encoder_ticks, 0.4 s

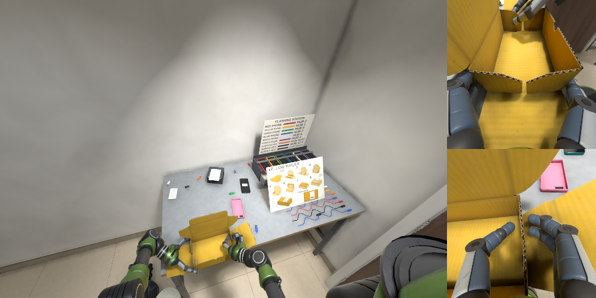R joints 2 -17 90 69 -48 26, 506 -152 863, 81 4 -59, 4 -100 0, 21, tips 0 -20 145, 12 19 147, -12 18 146. L joints 4 24 34 43 -109 -37, 483 53 849, 6 -89 -46, -99 -1 -11, 126, tips 0 81 141, 12 -72 145, -12 -69 146. Torso joints 755. Base. Head -13 37. Camera 118 -19 1776, 78 -18 -60, -22 -98 0
2074,1859,3073,2833,1503,2347,21,0,-20,145,12,19,147,-12,18,146,2092,2323,2438,2534,810,1624,126,0,81,141,12,-72,145,-12,-69,146,755,0,0,2048,1902,2467

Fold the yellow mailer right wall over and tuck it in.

2084,1817,3226,2707,1414,2543,25,0,-23,145,12,21,147,-12,21,146,2092,2321,2441,2536,814,1625,119,0,72,145,12,-66,147,-12,-64,147,755,0,0,2048,1902,2467
